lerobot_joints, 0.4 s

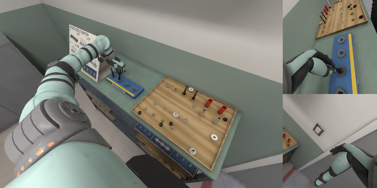R joints 104 99 -51 105 140 -117 75, 406 -350 507, 0 0 -100, 100 0 0, 81, tips 13 -10 103, 18 89 104, 3 90 105. L joints 29 74 -21 60 128 -93 -38, 436 565 85, -19 14 -97, -65 73 23, 2, tips 13 -33 104, 20 -48 105, 6 -47 105. Torso joints 279. Base. Head 40 47. Camera 99 52 582, 45 44 -77, 64 -76 -6
{"right_j1.pos": 103.6, "right_j2.pos": 99.1, "right_j3.pos": -51.1, "right_j4.pos": 105.5, "right_j5.pos": 139.7, "right_j6.pos": -117.1, "right_j7.pos": 74.7, "right_grip.pos": 100, "right_thumb_x.pos": 12.6, "right_thumb_y.pos": -10.4, "right_thumb_z.pos": 103.3, "right_index_x.pos": 17.8, "right_index_y.pos": 89.0, "right_index_z.pos": 104.3, "right_middle_x.pos": 3.4, "right_middle_y.pos": 89.6, "right_middle_z.pos": 105.3, "left_j1.pos": 28.9, "left_j2.pos": 74.2, "left_j3.pos": -20.7, "left_j4.pos": 59.8, "left_j5.pos": 127.8, "left_j6.pos": -92.7, "left_j7.pos": -38.4, "left_grip.pos": 3, "left_thumb_x.pos": 13.5, "left_thumb_y.pos": -33.3, "left_thumb_z.pos": 104.5, "left_index_x.pos": 19.9, "left_index_y.pos": -48.5, "left_index_z.pos": 105.2, "left_middle_x.pos": 5.6, "left_middle_y.pos": -47.5, "left_middle_z.pos": 105.2, "t1.pos": 279.0, "forward.pos": 0.0, "left.pos": 0.0, "turn_left.pos": 0.0, "pan.pos": 40.2, "tilt.pos": 46.9}

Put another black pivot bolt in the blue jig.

{"right_j1.pos": 103.6, "right_j2.pos": 99.1, "right_j3.pos": -51.1, "right_j4.pos": 105.4, "right_j5.pos": 139.7, "right_j6.pos": -117.1, "right_j7.pos": 74.7, "right_grip.pos": 100, "right_thumb_x.pos": 12.6, "right_thumb_y.pos": -10.3, "right_thumb_z.pos": 103.3, "right_index_x.pos": 17.8, "right_index_y.pos": 89.0, "right_index_z.pos": 104.3, "right_middle_x.pos": 3.4, "right_middle_y.pos": 89.6, "right_middle_z.pos": 105.3, "left_j1.pos": 28.8, "left_j2.pos": 73.3, "left_j3.pos": -20.9, "left_j4.pos": 59.4, "left_j5.pos": 126.8, "left_j6.pos": -91.9, "left_j7.pos": -39.0, "left_grip.pos": 0, "left_thumb_x.pos": 13.5, "left_thumb_y.pos": -38.8, "left_thumb_z.pos": 102.7, "left_index_x.pos": 19.2, "left_index_y.pos": -46.0, "left_index_z.pos": 104.2, "left_middle_x.pos": 5.5, "left_middle_y.pos": -45.0, "left_middle_z.pos": 104.1, "t1.pos": 279.0, "forward.pos": 0.0, "left.pos": -0.2, "turn_left.pos": 0.0, "pan.pos": 40.2, "tilt.pos": 46.9}
